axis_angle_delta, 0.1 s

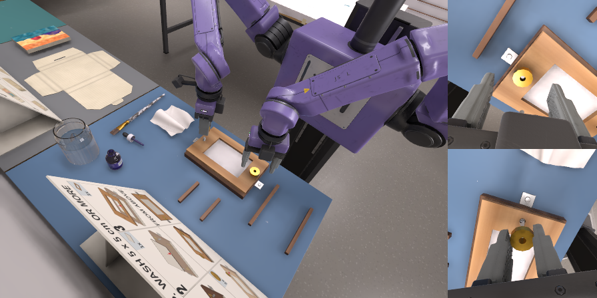R 393 -214 873, 0 0 -100, -83 -55 0, 28. L 373 -18 867, 0 1 -100, 54 -84 0, 70. Base. Camera 760 119 1395, -52 -35 -78, -68 72 13

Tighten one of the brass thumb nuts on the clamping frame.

right position: 0.0 0.0 0.0; gripper: 0.0
left position: 0.0 -0.1 -0.1; rotation: -0.43 0.24 0.87 0.7
